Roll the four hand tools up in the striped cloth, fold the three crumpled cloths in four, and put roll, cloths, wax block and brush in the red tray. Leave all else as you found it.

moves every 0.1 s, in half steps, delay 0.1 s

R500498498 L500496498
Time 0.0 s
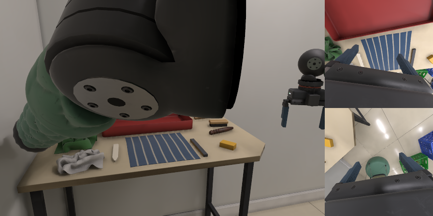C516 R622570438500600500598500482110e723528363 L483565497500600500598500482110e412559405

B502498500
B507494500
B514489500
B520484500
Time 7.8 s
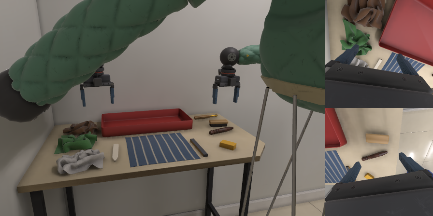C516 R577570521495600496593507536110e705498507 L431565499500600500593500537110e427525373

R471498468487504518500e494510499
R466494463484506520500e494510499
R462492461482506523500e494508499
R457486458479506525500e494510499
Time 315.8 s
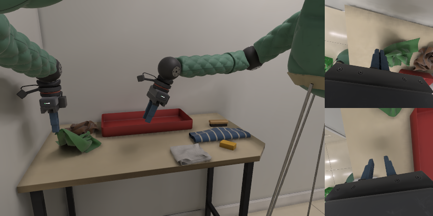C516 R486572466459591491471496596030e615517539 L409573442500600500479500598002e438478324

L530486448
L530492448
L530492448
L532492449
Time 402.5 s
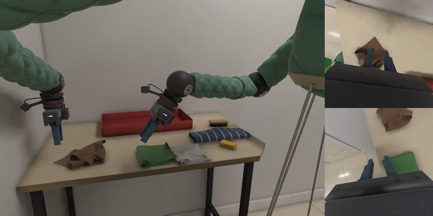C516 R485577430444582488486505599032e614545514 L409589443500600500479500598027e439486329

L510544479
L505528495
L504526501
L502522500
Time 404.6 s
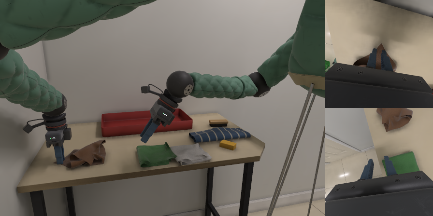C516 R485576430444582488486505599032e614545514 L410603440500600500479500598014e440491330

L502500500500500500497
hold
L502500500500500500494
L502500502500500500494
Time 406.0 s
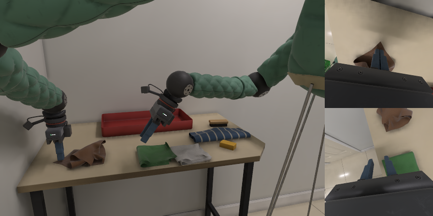C516 R485577430444582488486505599032e614545514 L410599441500600500479500598000e440489329

L504472499e499498508
L504482499
R502498498
hold
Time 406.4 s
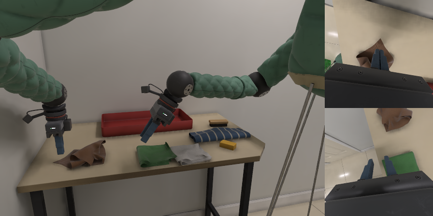C516 R485576430444582488486505599032e614545514 L411595441500600500479500598000e439487328

hold
L502496500500508500507
L502498500500516500510
L504500503500522500500
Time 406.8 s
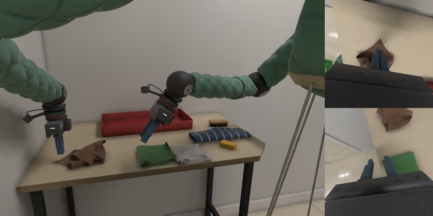C516 R485576430444582488486505599032e614545514 L410595441500600500485500599000e439487329

L504500503500528500515
L502500502500532500500
L502500502500532500520
L503500505500532502500
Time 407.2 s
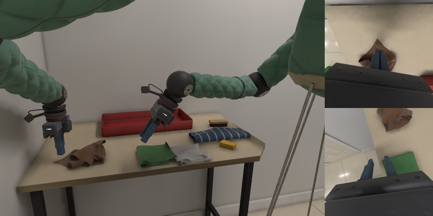C516 R485577430444582488486505599032e614545514 L410596442501600500508500600021e439488330

L503500505500530502505
L504500503500530500500
L502500502500532500505
L501500504500532500500e498506522
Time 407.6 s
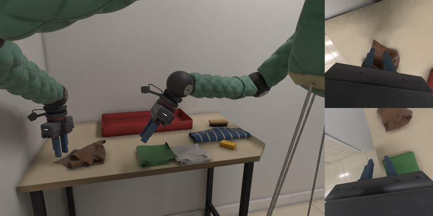C516 R485576430444582488486505599032e614545514 L410597443500600500532500595031e439488331

L503500505500530500500
L504500503500526500500
L504500501500518500500
L502498500500508500500
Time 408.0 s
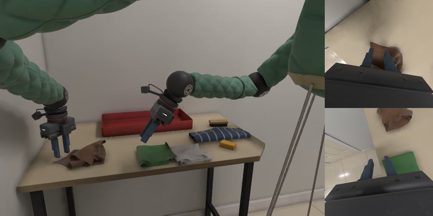C516 R485576430444582488486505599032e614545514 L410598443500600500549500587031e439488332

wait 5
L504496499
hold
hold
hold
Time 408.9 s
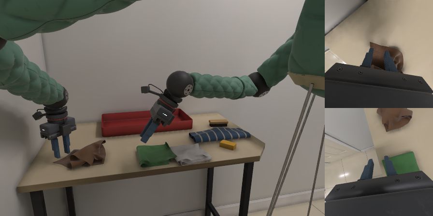C516 R485576430444582488486505599032e614545514 L410598443500600500550500587031e439488332

L506504499
L508512499
L508514499
L508512499
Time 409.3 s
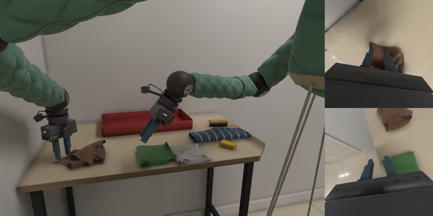C516 R485577430444582488486505599032e614545514 L411600443500600500550500587031e439489332

L506510499
L504506499
L502502498
L502502498
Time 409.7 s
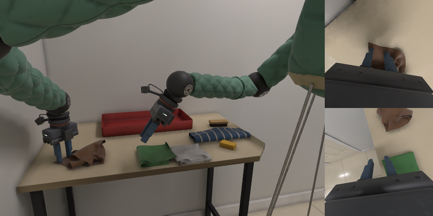C516 R485576430444582488486505599032e614545514 L412603443500600500550500587031e440490333

hold
L502500498500500500497
L502500500
hold
hold
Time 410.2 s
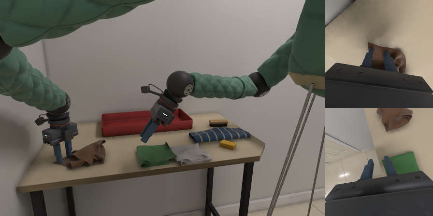C516 R485576430444582488486505599032e614545514 L412603443500600500550500587028e440491333

L504500501500500500497
Le499502516
L502500498500500500497
L504500501
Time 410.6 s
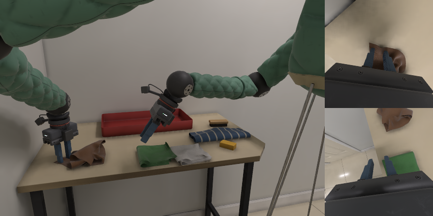C516 R485576430444582488486505599032e614545514 L412603443500600500550500587025e439490333

hold
L504500501500500500497
hold
L504500501
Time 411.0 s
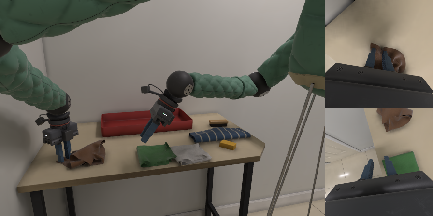C516 R485577430444582488486505599032e614545514 L412603443500600500550500587019e439490334

hold
L504500501500500500497
hold
L504500501
hold
L504500503500500500497
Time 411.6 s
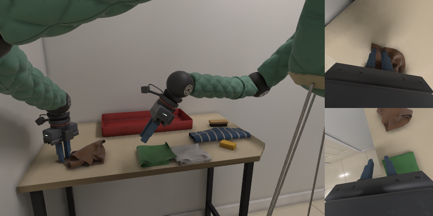C516 R485576430444582488486505599032e614545514 L412603444500600500550500587017e439490334

L504500503500500500497
L504500501500500500497
hold
L504500501500500500494
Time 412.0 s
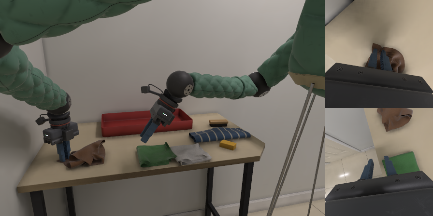C516 R485576430444582488486505599032e614545514 L412603444500600500550500587011e439490334

L506500503500500500494
hold
hold
L504500503
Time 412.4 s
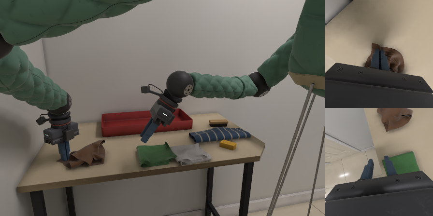C516 R485576430444582488486505599032e614545514 L412603444500600500550500587002e439490334

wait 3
L504494501
L504484501
L504476501
L504472501
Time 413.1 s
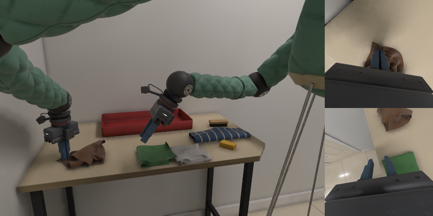C516 R485577430444582488486505599032e614545514 L412601445500600500550500587002e439489334

L504472501
L502474498
L502480498
L502488500
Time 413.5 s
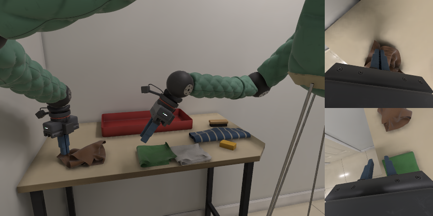C516 R485576430444582488486505599032e614545514 L413596444500600500550500587002e439487332

hold
hold
hold
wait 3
L506486499
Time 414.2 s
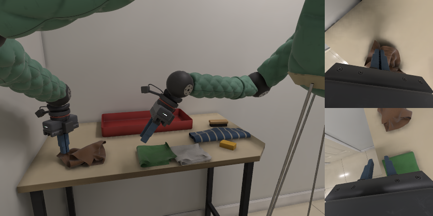C516 R485576430444582488486505599032e614545514 L412596445500600500550500587002e439487332

R502496502 L508474499500498500500
R501494504 L511460498500494500500
R503494507 L515450497500492500500
R503494505 L514444499500492500500
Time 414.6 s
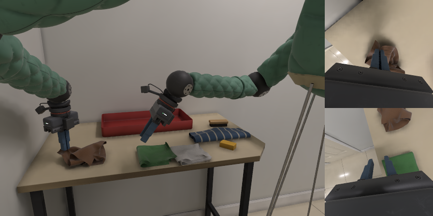C516 R485576431444582488486505599032e615545514 L414590444501600500547500588002e438485329

R501494504 L514444499500492500500e494480501
R501494506 L514446499500492500500
R501494506 L514446499500492500500
R499492504 L517446497500490500500
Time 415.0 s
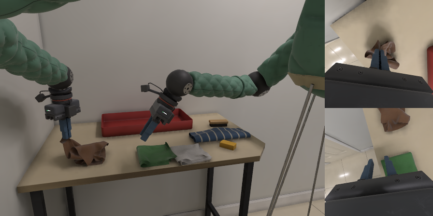C516 R484576432444582488486505599032e615545515 L417578444500600500542500591002e438479326

R499488504 L519442495500488500500
R499484504500498500500 L520438491500484500500
R498482502502498500500 L522438490500482500500
R498480502502498500500 L524438490500482500500
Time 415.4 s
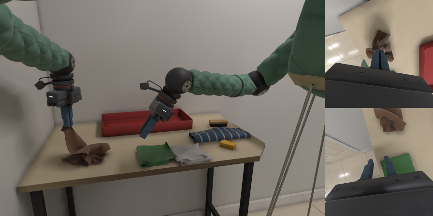C516 R484573433444582488485505599032e613543516 L420566443500600500532500595002e438475321

R497480504 L524438490500482500500
R497482504502498502500 L522440490500482500500
R497480504 L524438492500482500500e499482496
R497480504502498500500 L524436490500482500500e499482496
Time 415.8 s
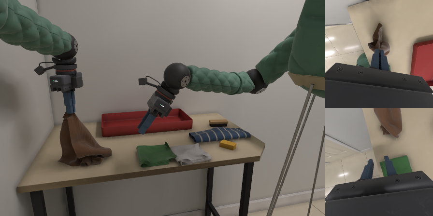C516 R482570434444582488484503599032e612541517 L425553441500600501519499598002e438471317

R497480504 L524438490500482500500e499484496
R498482502500498500500 L522440490498482500500e499488496
R497480504500498500500 L522442490500484500500e500490498
R497480504502498500500 L524446490500486500500e499486496
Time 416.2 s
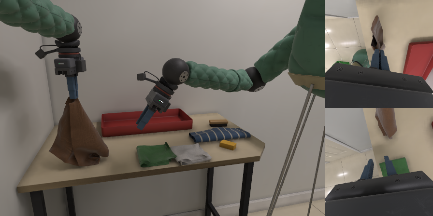C516 R481566434444582488483503598032e610539518 L429540439500600500505500600002e439467313

R497480504 L524448490500486500500e499486496
R499480504502498500500 L524446490500486500500
R497478504 L524446490500486500500
R498480502 L524448490498488500500
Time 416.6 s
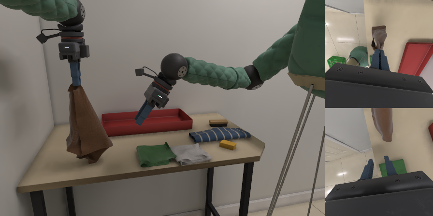C516 R480562436444582488481501598032e608537520 L434529436500600501494499600002e439463310

R498480502502498502500 L522448490500488500500
R498480502 L524446490500486500500
R498480502502498500500 L524448492500486498500
R500482502 L519458493500490500500
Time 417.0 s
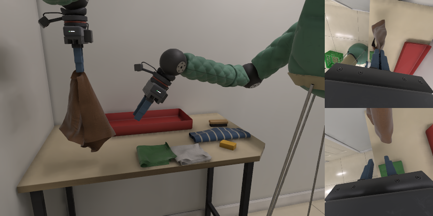C516 R479558436444582488480500598032e606535520 L439518434500600500484500599002e440460308

R500488502500498500500 L513470494500492500500
L509482496
R502496500
L504496501
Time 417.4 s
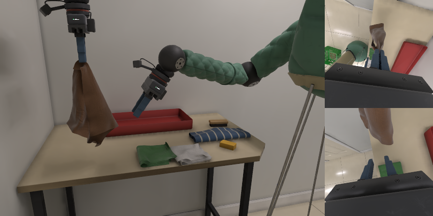C516 R478557436444582488479500598032e606534521 L441513433500600500480500598002e440459307

hold
hold
hold
hold
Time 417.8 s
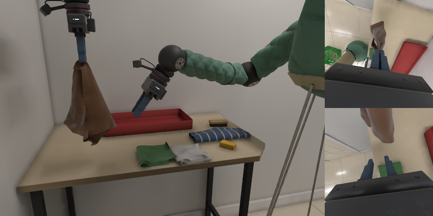C516 R478557436444582488479500598032e606534521 L441513433500600500480500598002e440459307

hold
hold
hold
hold
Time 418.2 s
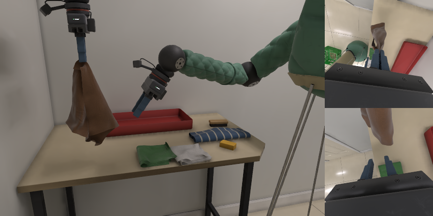C516 R478557436444582488479500598032e606534521 L441513433500600500480500598002e440459307

hold
hold
hold
hold
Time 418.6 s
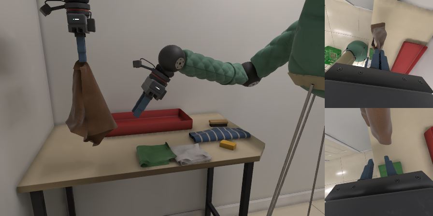C516 R478557436444582488479500598032e606534521 L441513433500600500480500598002e440459307

hold
hold
hold
hold
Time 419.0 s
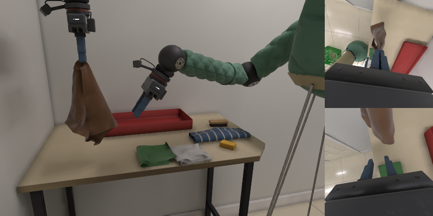C516 R478557436444582488479500598032e606534521 L441513433500600500480500598002e440459307

hold
hold
hold
hold
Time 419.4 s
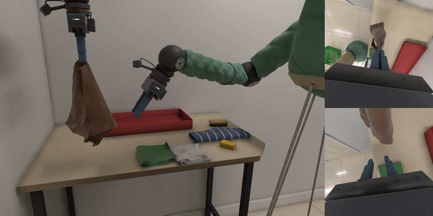C516 R478557436444582488479500598032e606534521 L441513433500600500480500598002e440459307

hold
hold
hold
hold
